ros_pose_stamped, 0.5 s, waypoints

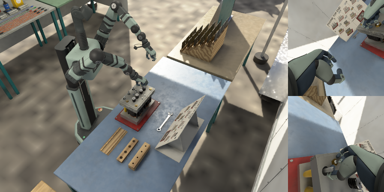R 493 -8 195, -1 1 -100, 93 37 0, 16, tips 13 20 91, 14 61 91, 5 36 62, -8 34 55. L 500 205 282, 0 0 -100, -96 29 0, 14, tips 14 -21 90, 14 -59 91, 5 -36 62, -8 -34 56. Base. Camera 907 -1174 1428, -22 64 -74, 95 31 -1
right_pose: {position: {x: 0.4931, y: -0.0078, z: 0.1949}, orientation: {x: -0.563, y: -0.826, z: -0.001, w: 0.006}}
right_gripper: {position: 0.0157}
right_thumb: {thumb_x: 0.0133, thumb_y: 0.0205, thumb_z: 0.0908}
right_index: {index_x: 0.0137, index_y: 0.0613, index_z: 0.0914}
right_middle: {middle_x: 0.0048, middle_y: 0.0364, middle_z: 0.0616}
right_ring: {ring_x: -0.0082, ring_y: 0.0338, ring_z: 0.0548}
left_pose: {position: {x: 0.4999, y: 0.2047, z: 0.2816}, orientation: {x: -0.595, y: 0.804, z: -0.002, w: 0.001}}
left_gripper: {position: 0.0139}
left_thumb: {thumb_x: 0.0138, thumb_y: -0.0209, thumb_z: 0.0900}
left_index: {index_x: 0.0142, index_y: -0.0585, index_z: 0.0912}
left_middle: {middle_x: 0.0054, middle_y: -0.0363, middle_z: 0.0622}
left_ring: {ring_x: -0.0081, ring_y: -0.0338, ring_z: 0.0556}
base: {forward: 0.0000, left: 0.0000, turn_left: 0.000}

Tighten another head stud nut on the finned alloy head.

right_pose: {position: {x: 0.4945, y: -0.0082, z: 0.1941}, orientation: {x: -0.387, y: -0.922, z: 0.003, w: 0.002}}
right_gripper: {position: 0.0145}
right_thumb: {thumb_x: 0.0143, thumb_y: 0.0204, thumb_z: 0.0908}
right_index: {index_x: 0.0138, index_y: 0.0586, index_z: 0.0913}
right_middle: {middle_x: 0.0048, middle_y: 0.0364, middle_z: 0.0619}
right_ring: {ring_x: -0.0082, ring_y: 0.0338, ring_z: 0.0553}
left_pose: {position: {x: 0.4998, y: 0.2050, z: 0.2816}, orientation: {x: -0.595, y: 0.804, z: -0.002, w: 0.001}}
left_gripper: {position: 0.0137}
left_thumb: {thumb_x: 0.0137, thumb_y: -0.0209, thumb_z: 0.0900}
left_index: {index_x: 0.0140, index_y: -0.0577, index_z: 0.0916}
left_middle: {middle_x: 0.0054, middle_y: -0.0363, middle_z: 0.0623}
left_ring: {ring_x: -0.0081, ring_y: -0.0338, ring_z: 0.0557}
base: {forward: 0.0000, left: 0.0001, turn_left: 0.000}
